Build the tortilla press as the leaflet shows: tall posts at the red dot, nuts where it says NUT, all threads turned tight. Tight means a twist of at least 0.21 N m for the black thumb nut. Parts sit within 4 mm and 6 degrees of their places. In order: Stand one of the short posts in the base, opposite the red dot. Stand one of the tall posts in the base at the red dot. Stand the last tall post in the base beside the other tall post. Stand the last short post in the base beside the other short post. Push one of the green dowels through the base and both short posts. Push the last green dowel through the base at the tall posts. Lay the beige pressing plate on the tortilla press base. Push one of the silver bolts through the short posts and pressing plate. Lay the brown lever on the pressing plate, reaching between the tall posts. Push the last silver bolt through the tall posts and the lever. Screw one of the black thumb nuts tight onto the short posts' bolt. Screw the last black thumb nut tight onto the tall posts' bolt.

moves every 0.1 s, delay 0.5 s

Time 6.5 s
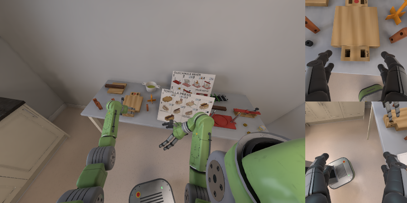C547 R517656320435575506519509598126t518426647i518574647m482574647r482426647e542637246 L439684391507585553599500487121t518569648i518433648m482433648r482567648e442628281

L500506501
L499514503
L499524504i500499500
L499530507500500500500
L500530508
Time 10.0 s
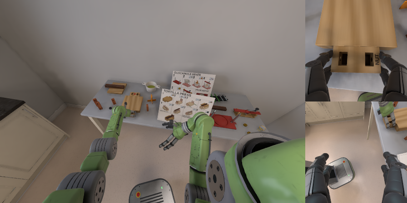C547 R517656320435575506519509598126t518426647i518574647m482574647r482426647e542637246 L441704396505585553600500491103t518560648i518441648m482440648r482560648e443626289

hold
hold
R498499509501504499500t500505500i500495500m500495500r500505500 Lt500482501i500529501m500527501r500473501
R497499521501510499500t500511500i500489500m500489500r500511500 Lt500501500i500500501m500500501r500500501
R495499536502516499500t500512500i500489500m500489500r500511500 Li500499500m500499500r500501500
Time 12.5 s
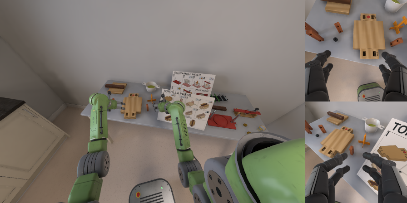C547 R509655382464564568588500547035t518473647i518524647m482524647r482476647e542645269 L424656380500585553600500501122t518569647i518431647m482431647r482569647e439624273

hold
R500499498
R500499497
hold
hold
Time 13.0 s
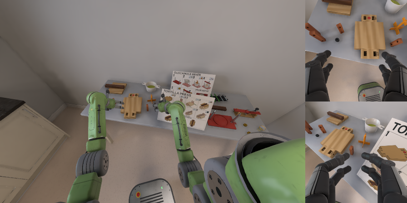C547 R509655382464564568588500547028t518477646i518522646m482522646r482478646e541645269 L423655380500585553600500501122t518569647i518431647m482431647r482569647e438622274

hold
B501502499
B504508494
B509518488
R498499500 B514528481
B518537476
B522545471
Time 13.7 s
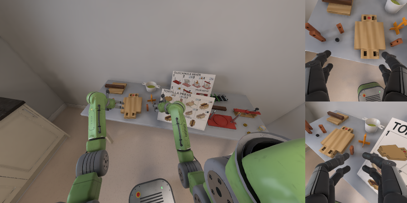C547 R509655382464564568588500547030t518477646i518523646m482523646r482477646e542645269 L423655380500585553600500501122t518569647i518431647m482431647r482569647e438622274

B525551467
B528555463
B531559460
B532561459
B532561459
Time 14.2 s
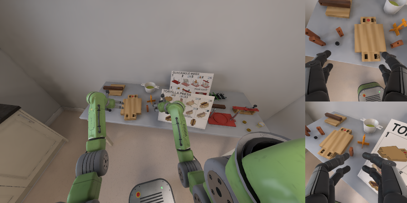C547 R508654382464564568588501547030t518477646i518523646m482523646r482477646e539645270 L421654380499585553600500501122t518569647i518431647m482431647r482569647e436622275

B531561459
B530559460
B528555463
B526550467
B522543471
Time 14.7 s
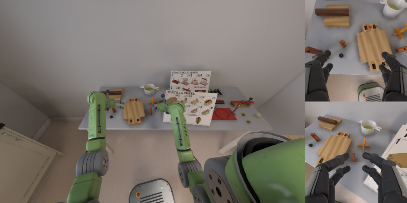C547 R509654382464564568588500547030t518477646i518523646m482523646r482477646e541645270 L423655380500585553600500501122t518569647i518431647m482431647r482569647e438622275

B518536476
B513527482
B509518488
B504508494
hold
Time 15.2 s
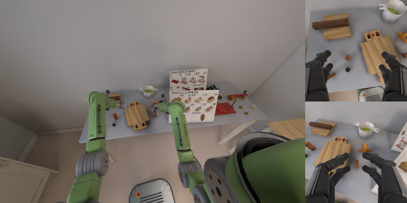C547 R510654382464565568588500547030t518477646i518523646m482523646r482477646e543645269 L423655380500585553600500501122t518569647i518431647m482431647r482569647e440622274

hold
hold
hold
hold
hold
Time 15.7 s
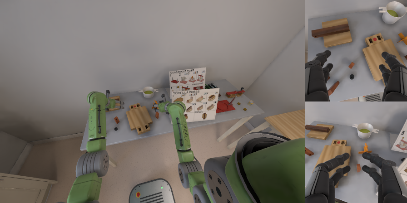C547 R511654381464565568588500547030t518477646i518523646m482523646r482477646e543645268 L424655380500585553600500501122t518569647i518431647m482431647r482569647e440622273

hold
hold
hold
hold
R500501499 L500501499
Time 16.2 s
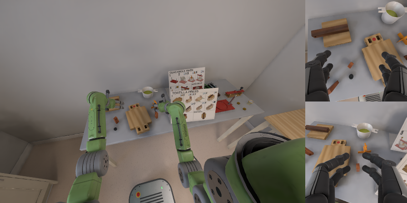C547 R509654382464564568588500547030t518477646i518523646m482523646r482477646e541645269 L422655380500585553600500501122t518569647i518431647m482431647r482569647e438622274

R500506499e500507501 L500506499e500506501
R500514499e500515502 L500514499e500515501
R500522499e500521501 L500522499e500521501
R500526499e500522500 L500526499e500523500
R500524499e500522500 L500524499e500522500
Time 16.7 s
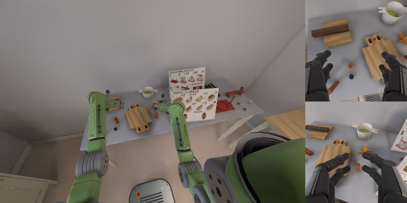C547 R509654382464564568588500547030t518477646i518523646m482523646r482477646e541645269 L423655380500585553600500501122t518569647i518431647m482431647r482569647e438622274

R500522499e500522501 L500522499e500522501
R500521499e500522501 L500520499e500522501
R500519499e500521502 L500519498e500521502
R501512499e500518504 L500512499e500517502
L500504499
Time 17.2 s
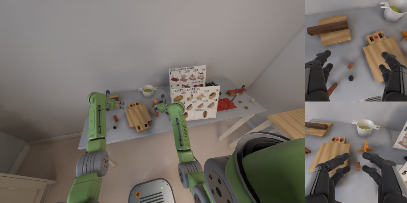C547 R510656382464564568588500547030t518477646i518523646m482523646r482477646e542645269 L423656380500585553600500501122t518569647i518431647m482431647r482569647e438623274

hold
hold
hold
hold
R499505503
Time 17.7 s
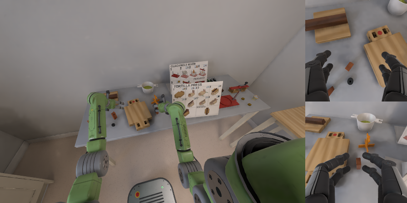C547 R510655382464564568588500547030t518477646i518523646m482523646r482477646e542645269 L423655380500585553600500501122t518569647i518431647m482431647r482569647e438623274

R499511506
R499513507
R500510506
R500506503
hold
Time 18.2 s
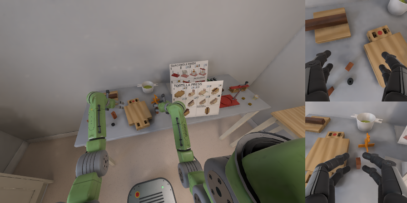C547 R510655382464564568588500547030t518477646i518523646m482523646r482477646e542645269 L423655380500585553600500501122t518569647i518431647m482431647r482569647e438622274

hold
hold
R500509503501498500500
R499519507501495500500
R499527507500495500500
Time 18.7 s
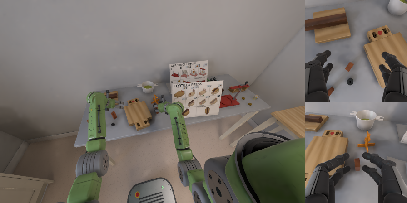C547 R509660385464565567588500547030t518477646i518523646m482523646r482477646e541645270 L423655380500585553600500501122t518569647i518431647m482431647r482569647e438622274

R499528504
R499526502
R499520501
R499512499
hold
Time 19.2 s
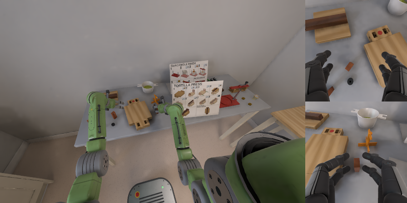C547 R509665387461564566586500550030t518477646i518523646m482523646r482477646e542646271 L423655380500585553600500501122t518569647i518431647m482431647r482569647e438622274

hold
hold
Rt500502500i500498500m500498500r500502500
Rt500507500i500493500m500493500r500507500
Rt500503500i500498500m500498500r500502500
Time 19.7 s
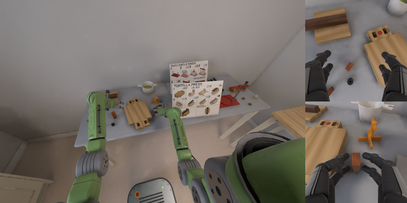C547 R508676388461564566586500551030t518477646i518523646m482523646r482477646e542647271 L423655380500585553600500501122t518569647i518431647m482431647r482569647e438622274

Rt500508497i500488496m500488496r500512496
Rt500501500i500499500m500499500r500501500
Rt500503501i500497501m500497501r500503501
Rt500504499i500494498m500493498r500507498
Rt500517492i500475488m500475488r500525488
Rt500527484i500462475m500462475r500538475
Rt500527483i500461474m500461474r500539474
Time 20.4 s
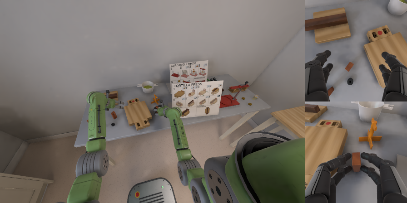C547 R508676388461564566586500551020t518482646i518518646m482518646r482482646e542647271 L423655380500585553600500501122t518569647i518431647m482431647r482569647e438622274

R501498499t500526484i500462475m500462475r500538475
R501491499t500526485
R500484499
R500482499r500537476
R500483499
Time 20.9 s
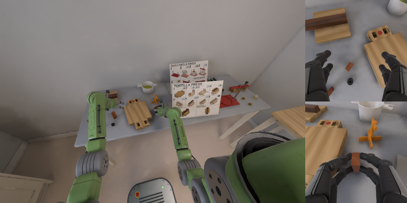C547 R508676388461564566586500551011t518486645i518514644m482514644r482486644e542647271 L423655380500585553600500501122t518569647i518431647m482431647r482569647e438622274

R500489499
hold
hold
hold
R495497493
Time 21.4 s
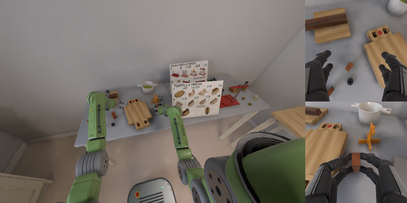C547 R508671388461564566586500551011t518487644i518514644m482514644r482487644e542646272 L423655380500585553600500501122t518569647i518431647m482431647r482569647e438622274

R488493485500502500500
R479489476500504500500
R473487468500505500500
R466484461500505500500
R463483458500506500500
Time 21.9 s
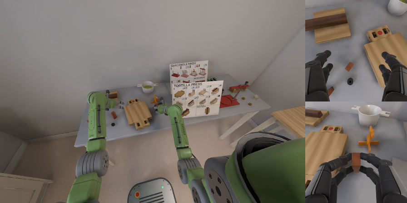C547 R508668388461564566586500551011t518487644i518514644m482514644r482487644e542646272 L423655380500585553600500501122t518569647i518431647m482431647r482569647e438622274

R465484460500505500500
R470487466500504500500
R479497476500503501500
R486507484500502501500
R493514491500501500500
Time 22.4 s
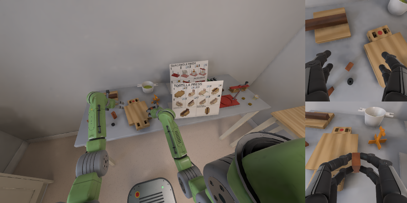C547 R495662373466564569590500544011t518487644i518514644m482514644r482487644e541646262 L423655380500585553600500501122t518569647i518431647m482431647r482569647e438622274

R498515496
R501510499
hold
hold
hold
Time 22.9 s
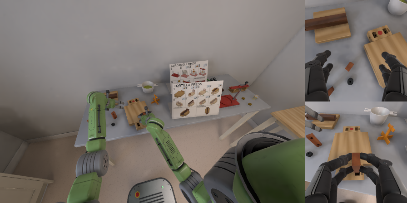C547 R483660360471564571592500538011t518487644i518514644m482514644r482487644e543646256 L423655380500585553600500501122t518569647i518431647m482431647r482569647e438622274

R503502499501500504500
R506504498502500507500
R508504498502501509500
R507503498503501508500
R505504498502500505500
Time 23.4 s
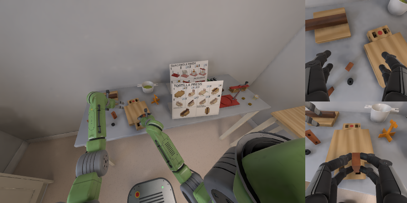C547 R483664359471564571592500538011t518487644i518514644m482514644r482487644e543646254 L423655380500585553600500501122t518569647i518431647m482431647r482569647e438622274

R502503499
R500503500
R500504499
hold
R502501498
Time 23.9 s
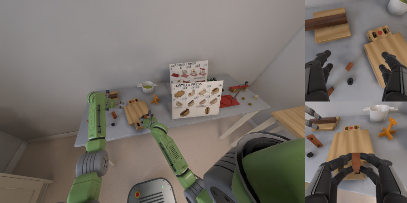C547 R485666359464558573592509538011t518487644i518514644m482514644r482487644e546647249 L423655380500585553600500501122t518569647i518431647m482431647r482569647e438622274

R503500498
hold
R500501499500500497500
R497502500499500494500
R496504500498500492500
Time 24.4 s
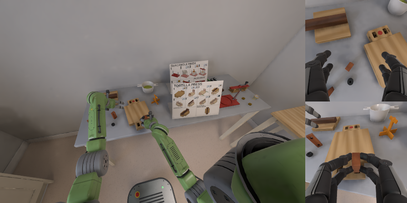C547 R486668359463558573592510538011t518487644i518514644m482514644r482487644e547647248 L423655380500585553600500501122t518569647i518431647m482431647r482569647e438622274

R495504500499500492500
hold
hold
hold
R501504499
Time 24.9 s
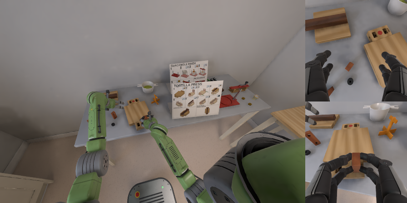C547 R485669359467560573592505538011t518487644i518514644m482514644r482487644e547647249 L423655380500585553600500501122t518569647i518431647m482431647r482569647e438622274

R500510499
R500512499
R500511499
hold
R501502499
hold
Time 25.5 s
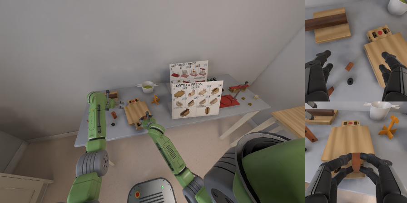C547 R484670359470562572592500538011t518487644i518514644m482514644r482487644e546647251 L423655380500585553600500501122t518569647i518431647m482431647r482569647e438622274

hold
R500500499t500513494i500479490m500479490r500521490 L493499494501504499500t500494500i500505500m500505500r500495500
Rt499500500i500499500m500499500r500501500 L483499488501509498500t500488500i500510500m500511500r500489500
Rt500499500i500501500m500501500r500499500 L471499481502515497500t500488500i500511500m500511500r500489500
Rt500499500i500501500m500501500r500499500 L462499475504520497500t500492500i500510500m500511500r500489500
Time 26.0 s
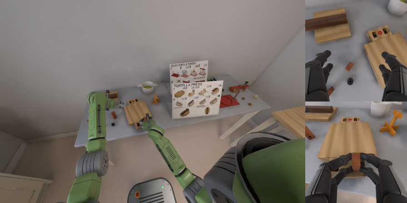C547 R484675359470562572592500538011t518487644i518514644m482514644r482487644e546648250 L423655380500585553600500501122t518569647i518431647m482431647r482569647e438622274

Rt500499500i500501500m500501500r500499500 L453500469506525496500t500495500i500510500m500511500r500489500
R500498499t500498500i500502500m500502500r500498500 L447499466508527495500t500496500i500511500m500511500r500489500
R501491498t500497500i500503500m500503500r500497500 L445498465510528495500t500495500i500510500m500511500r500489500
R502482497 L447499465511527495500t500493500i500511500m500511500r500489500
R502474495t500497501i500504501m500504501r500496501 L453499468511524495500t500492500i500511500m500511500r500489500
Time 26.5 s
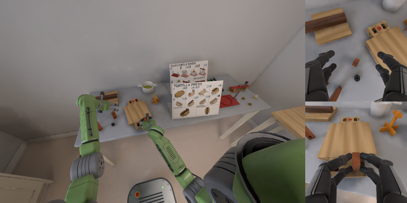C547 R484675359470562572592500538015t518484645i518516645m482516645r482484645e546648251 L414654375511583554599497485100t518558647i518441647m482442647r482559647e434623272

R503468493t500496501i500504501m500504501r500496501 L460498473510520496500t500492500i500511500m500512500r500488500
R507467494t500496501i500504501m500504501r500496501e498499502 L471498481508514497500t500492500i500512500m500512500r500488500
R513469497t500497501i500503501m500503501r500497501e498499502 L482498487505509498500t500492500i500512500m500512500r500488500
R526472502t500498501e498498500 L493499493t500490500i500513500m500511500r500488500
R537473507r500498501e498496499 Lt500488500i500506500m500506500r500494500
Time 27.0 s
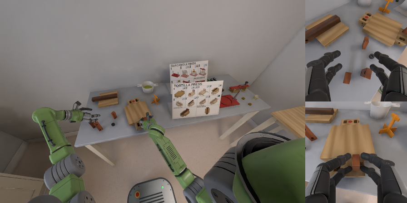C547 R485670358470562572592500538022t518481645i518519645m482519645r482481645e546647250 L388654357544572554580496440077t518549647i518456647m482458647r482543647e416620268

R541477508t500499500i500501500m500501500e497498500 L502499499500500501500t500488500i500505500m500504500r500495500
R538479507r500499500 Lt500495500i500503499m500502499r500498499
R529484505 L501499499500500500500t500492498i500515496m500514496r500485496
R519488504 Lt500497500i500501500m500501500r500499500
R510494502 Lt500494498i500507498m500506498r500494498
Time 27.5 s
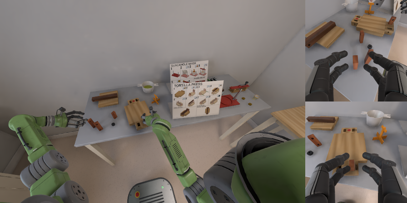C547 R493654357470562572592500538031t518477647i518523646m482523646r482477646e547646250 L377654350557564551567500426047t518536647i518473647m482474647r482526647e402614269

Lt500499501i500494502m500494502r500506502
Li500496501r500505501
hold
hold
Lm500499500r500501500
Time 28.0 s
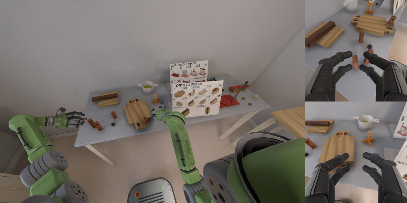C547 R507645361470562572592500538032t518476646i518524646m482524646r482476647e545644251 L377653350557564551567500426026t518524646i518482646m482482645r482518645e401614269

R502500500 Li500499500
L502500500
hold
hold
hold
L504504502500498500500
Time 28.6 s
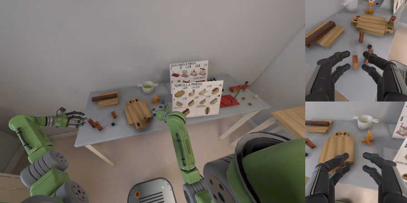C547 R508645361470562572592500538032t518476646i518524646m482524646r482476647e545644251 L377653350557564551567500426030t518523647i518478647m482477647r482523647e401614269

L507510505500495500500
L509517506500494500500
L508522506500494501500
L506523504
L504522502
L502518501
